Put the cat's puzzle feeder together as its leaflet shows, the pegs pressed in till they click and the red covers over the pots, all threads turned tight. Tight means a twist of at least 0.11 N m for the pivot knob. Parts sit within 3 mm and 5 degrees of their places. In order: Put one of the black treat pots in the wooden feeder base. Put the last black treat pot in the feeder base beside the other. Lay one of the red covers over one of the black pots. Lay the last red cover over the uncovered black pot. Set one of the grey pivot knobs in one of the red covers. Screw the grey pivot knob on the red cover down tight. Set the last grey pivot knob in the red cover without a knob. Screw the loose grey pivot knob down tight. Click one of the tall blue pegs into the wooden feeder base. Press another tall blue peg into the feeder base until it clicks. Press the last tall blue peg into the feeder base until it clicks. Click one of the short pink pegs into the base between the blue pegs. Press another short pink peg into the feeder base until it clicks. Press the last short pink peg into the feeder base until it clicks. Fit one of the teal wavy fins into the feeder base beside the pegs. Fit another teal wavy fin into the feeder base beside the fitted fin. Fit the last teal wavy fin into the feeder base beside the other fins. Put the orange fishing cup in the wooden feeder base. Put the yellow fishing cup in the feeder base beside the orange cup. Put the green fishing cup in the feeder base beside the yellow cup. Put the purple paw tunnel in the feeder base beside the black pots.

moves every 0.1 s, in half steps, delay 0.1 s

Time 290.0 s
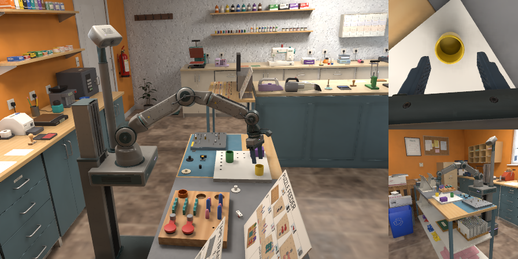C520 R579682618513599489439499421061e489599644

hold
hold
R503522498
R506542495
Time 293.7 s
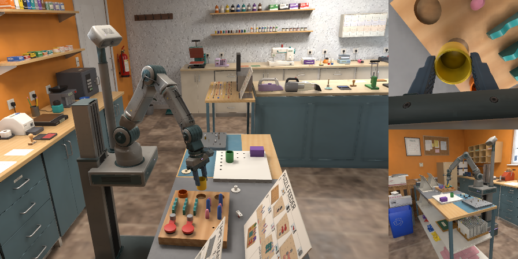C520 R503680561514598490437501422044e451563619

R497536500
R500512500
hold
hold
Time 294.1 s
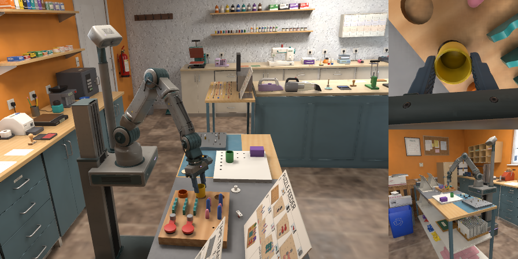C520 R502686560514598489437500422044e454566615

hold
R501504502
R504508502
R504510502
R501510502
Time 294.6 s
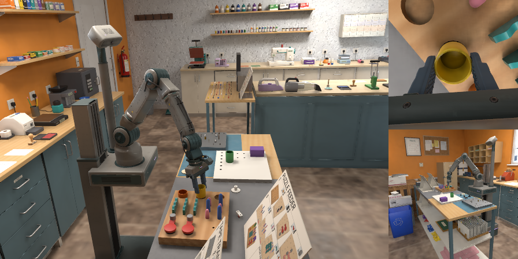C520 R503688561514598489437500422044e455567615

R498508501
R498506501
R498504501
R501504502
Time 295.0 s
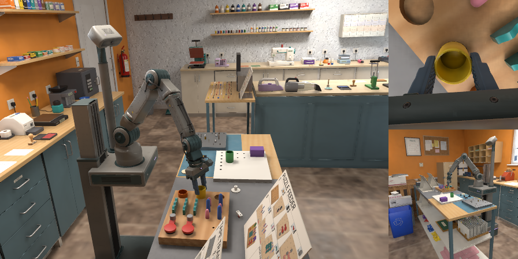C520 R502689561514598489437500422044e456567614

R503502500
R503502498
R500500497
R499500498
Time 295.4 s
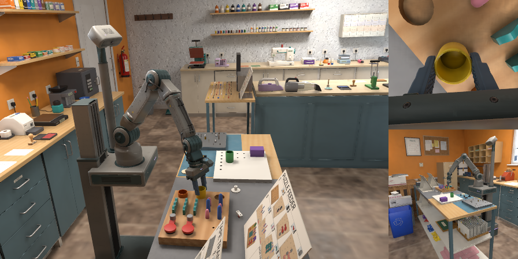C520 R503690560513599489437500422044e456568614

R497500500
R498502501
R500504503
R501508502
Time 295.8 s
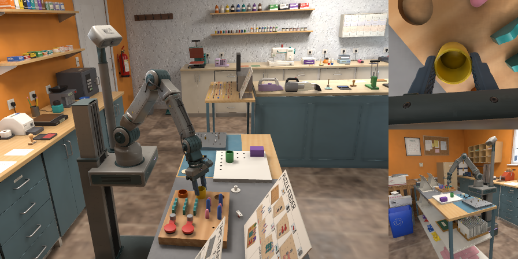C520 R502690561514598489437500422044e456568614

R500510500
R500512500
R499508498
hold
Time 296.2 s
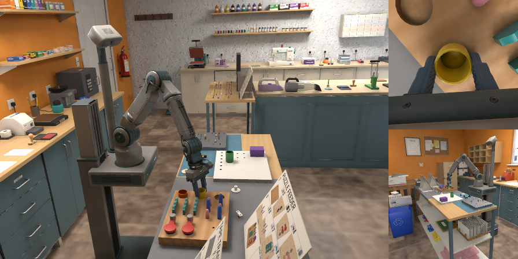C520 R503692561514598489437500422044e457568613

R500502500
hold
R500502500500500500512
hold
hold
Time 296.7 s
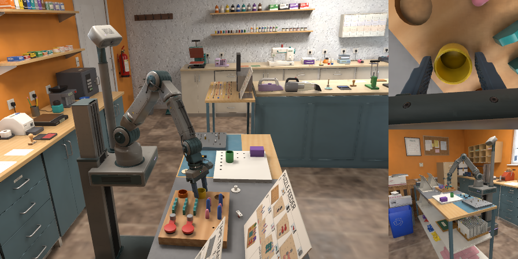C520 R503693561514598489437500422056e457569613

R500482500
R500454500
R506434518501500502500
R518428542
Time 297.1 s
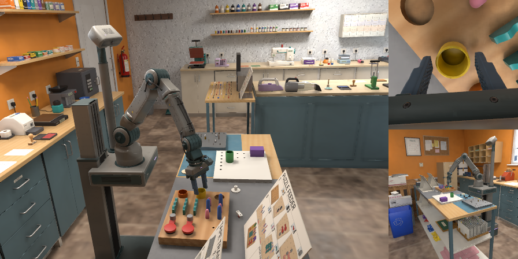C520 R503686561514598489437500422056e455567614

R530444568501498504500
R537470588501496504500e500488558
R541490597504496505500
R542498599504498505500
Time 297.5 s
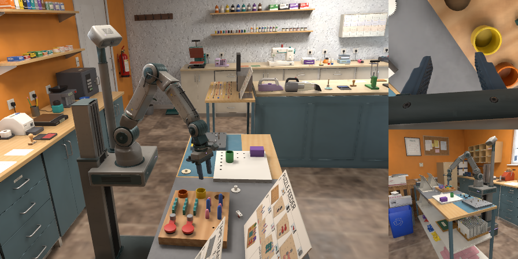C520 R510676577512599491439500421056e452562626

R541500597504498505500
R542500599504496505505
R542500599502496503500
R542500599502496503500
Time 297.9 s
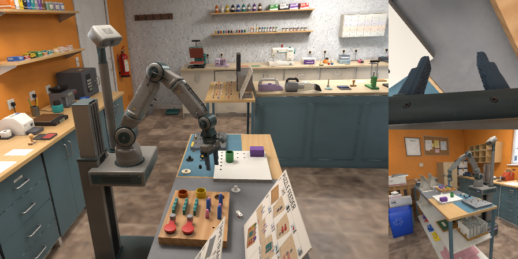C520 R520676598508599494440500420061e455562636

R542500599504496505500
R542500599504498505500
R542500599502498503500
R542498599502496503500
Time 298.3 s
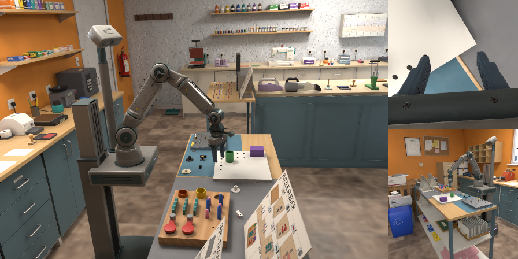C520 R530676623505600496442500418061e459565647

R542500599504496505500
R542500599504496505500
R541502597
R540504596504498502500
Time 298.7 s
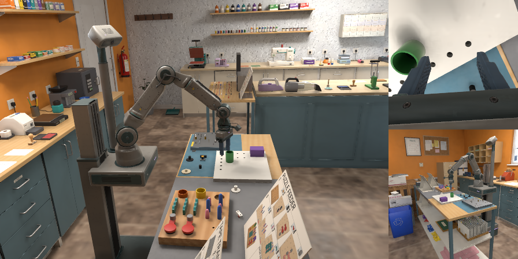C520 R539676642502600498444499417061e463569653

R535510580504498502500
R526516556502498503500e522530531
R514514534e515522522
hold
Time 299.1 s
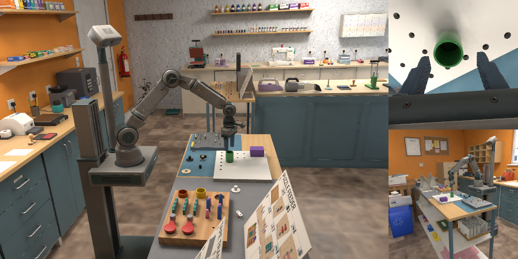C520 R546679657500600500446500416061e469575660

hold
R500500497
hold
R500514500
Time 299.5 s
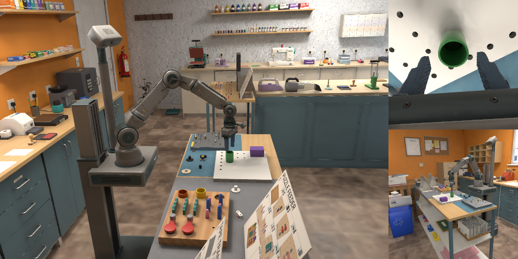C520 R546679658500600500446500416061e469576661

R499534498
R499548498
R499548498
R500532500
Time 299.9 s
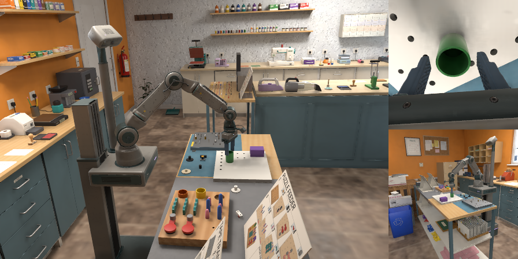C520 R546688658500600500446500416061e473580662

hold
hold
R499498498500500500478
hold
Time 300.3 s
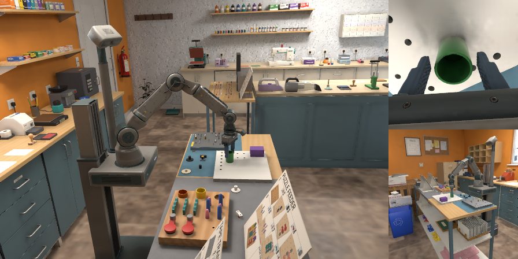C520 R546689658500600500446500416050e473581662

hold
R500500500
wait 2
R500472500500500500490
R500442497
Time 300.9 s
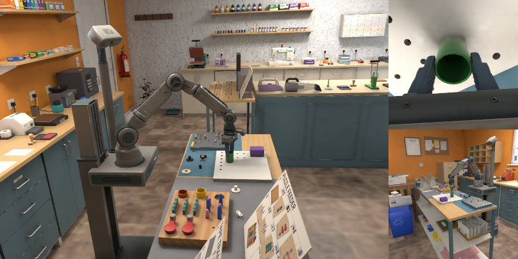C520 R546688658500600500446500416045e472580662

R497418487
R493412472
R487428442
R482452415
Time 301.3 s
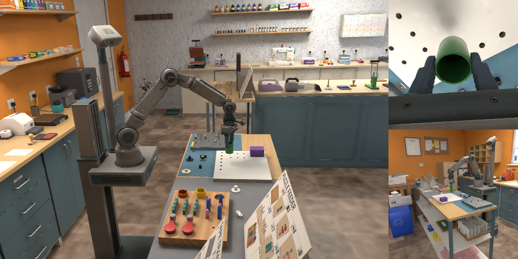C520 R544670651500600500446500416044e465572657

R480476401
R479492396
R479500396500502500500
R477500396
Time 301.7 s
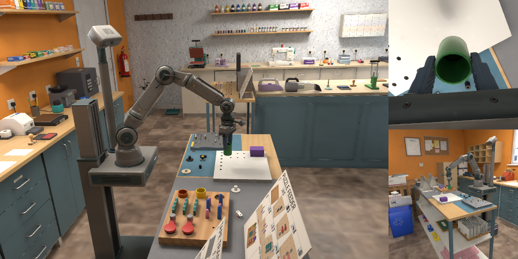C520 R540667632500600500446500416044e463569650

R477498396
R478500398
R479502396
R479500396498502501500
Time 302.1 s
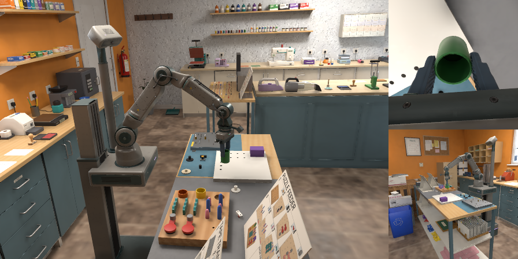C520 R534667607500600500445500416044e462568638

R478498395
R478500395e509508460
R479500396e509512457
R479502396500502500500e508514453
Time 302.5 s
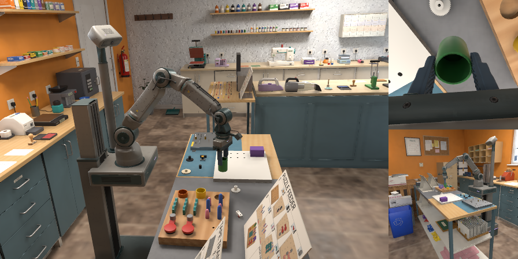C520 R529667584500600500444500417044e464569628

R478506398e509518450
R478516401e513522449
R482542415e520530451
R489562435e524536456
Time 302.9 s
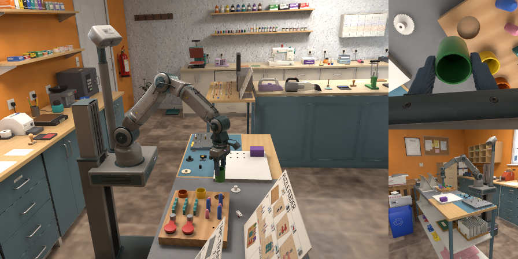C520 R524672563500600500444500417044e467575617

R494566464e522532470
R497556487e518524484
R499532498e511512494
Re504504499
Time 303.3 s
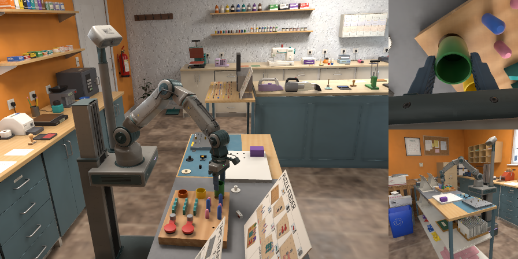C520 R523684558499600500444500417044e471580612

R500500500
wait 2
R500504503
R501508504502500499500
R502510503
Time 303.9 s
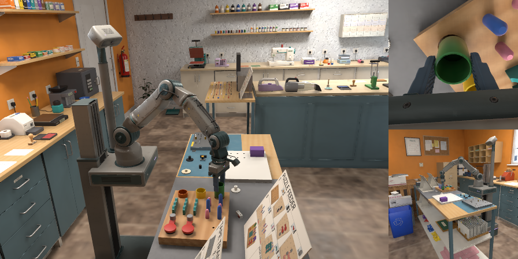C520 R523684558500600500444500417044e471580612

R500510500
R500510500
R498508501
R498504501
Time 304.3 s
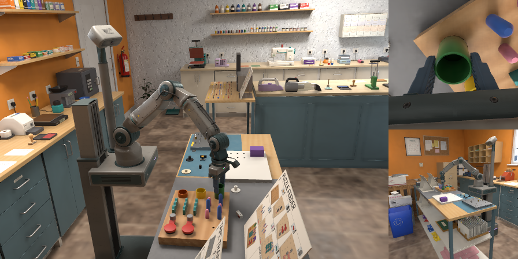C520 R524687558500600500444500417044e471581612

R501502502
hold
R503502500
R502502499
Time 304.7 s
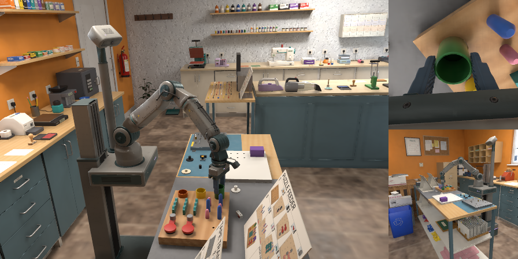C520 R524687558500600500444500417044e472581612

R500502497
R499502498
hold
R500502503
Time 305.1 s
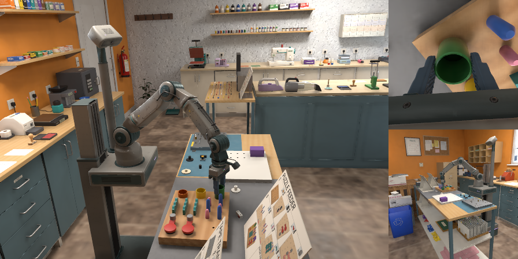C520 R524688558500600500444500417044e472582612

R500506503
R500510500
R500512500
R500510500
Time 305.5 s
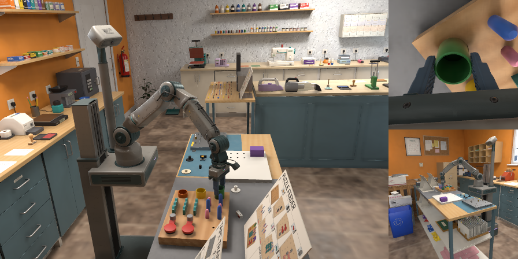C520 R524689558500600500444500417044e472582612

hold
hold
R500500500
hold
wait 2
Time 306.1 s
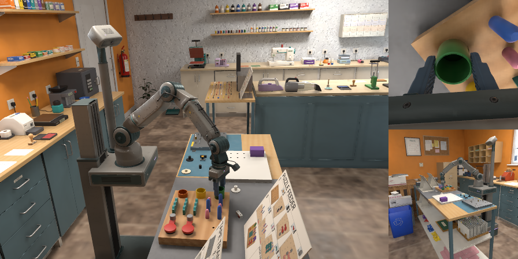C520 R524690558500600500444500417044e472582611

R500500500500500500512
hold
hold
hold
R500494500
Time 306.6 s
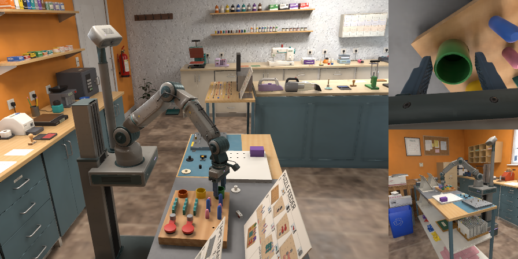C520 R524690558500600500444500417056e472582611

R500470500
R503444508
R517436535498496497500
R534446565496492495500
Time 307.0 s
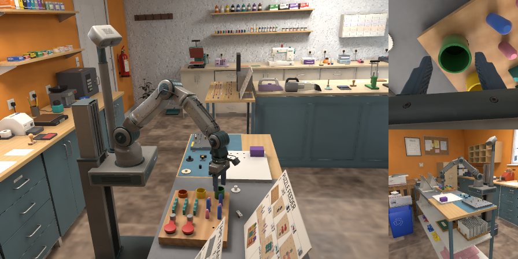C520 R524682560501600500444500417056e470580613

R544468588496490495500
R547488595496490495500
R550498598497488492500
R550498598497488492500
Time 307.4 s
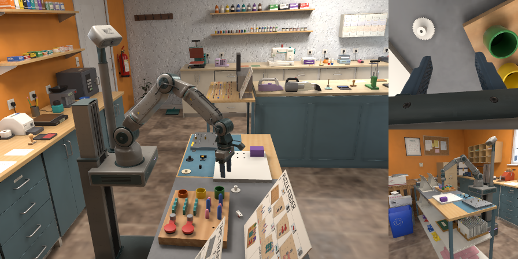C520 R536676581506600497451500413056e468574626

R550498598497488492500
R551500600497488492500
R551500600497488492500
R550500598497488492517
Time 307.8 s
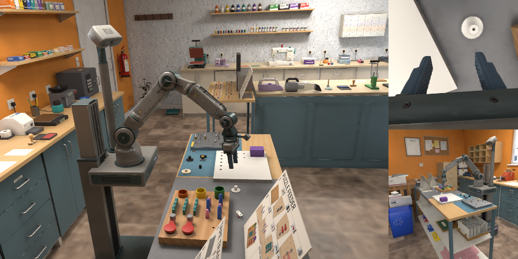C520 R546676600511599495459500409056e469573634

R550500598497488490500
R550500598498490491500
R551498600498490491500
R551500600498488491500e512518551
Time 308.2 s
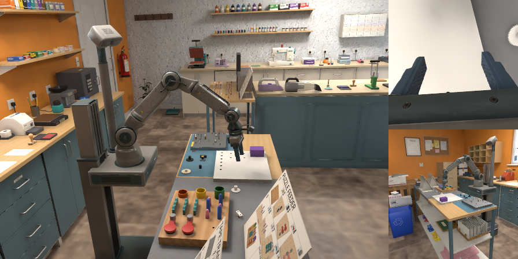C520 R559675625518598494467500406073e472576646

R550498598498488491500
R550498598498488491500
R551500597498488491500
R551500600498488491500
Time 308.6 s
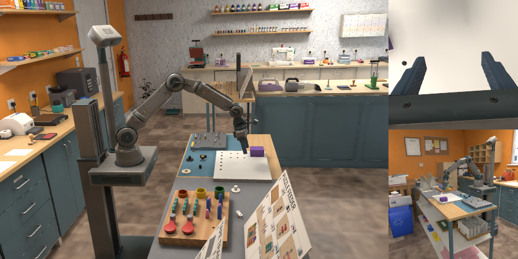C520 R570675646525597494476500403073e475581656

R551500600498488491500
R550500598498488491500
R550510596498490491500
R545520589499490493500
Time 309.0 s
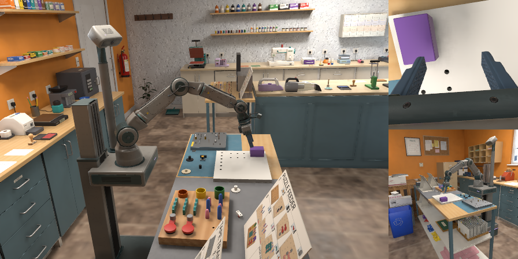C520 R580675665530595495484500401073e479587663

R531534562501492494500
R517538535501496494500
R507522512
R501506502
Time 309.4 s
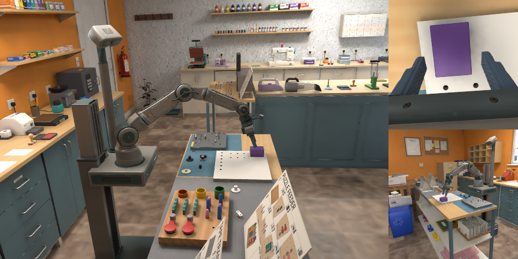C520 R586683677534594496488500401073e483598669

hold
hold
R500500500
hold
R506514501
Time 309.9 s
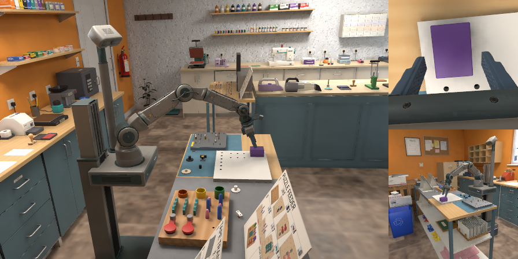C520 R586683677534594496488500401073e483598669

R513538500
R516552500
R517550499
R512534499
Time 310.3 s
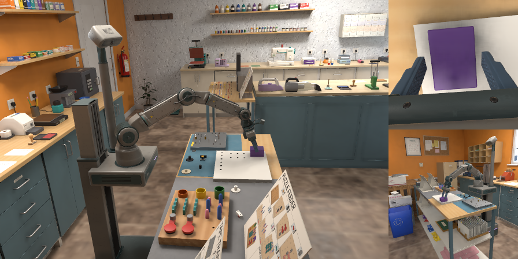C520 R589692677534594496488500401073e487605669

R506514501
hold
R498500501500498500477
R500500500
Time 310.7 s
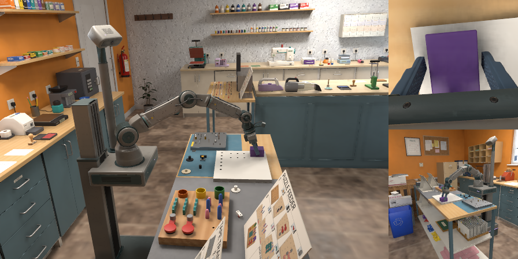C520 R590694677534594496489500401057e488607669

R500500500500500500500
hold
hold
R500500500500500500490
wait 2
R499472498
R500440497
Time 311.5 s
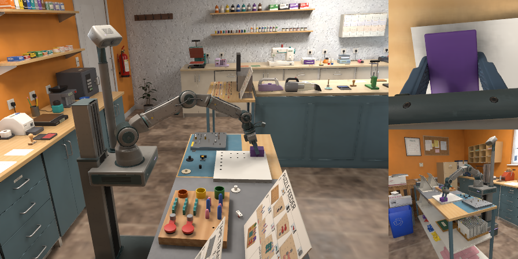C520 R590694677534594496488500401058e488606669

R498412494
R493404485
R482416458
R473436430
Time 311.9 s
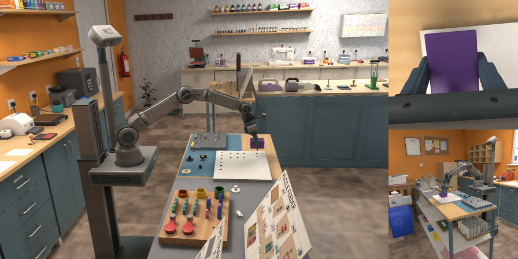C520 R589675675534594496489500401058e483595666

R465464410
R460486404
R458496401
R459498400e476460460
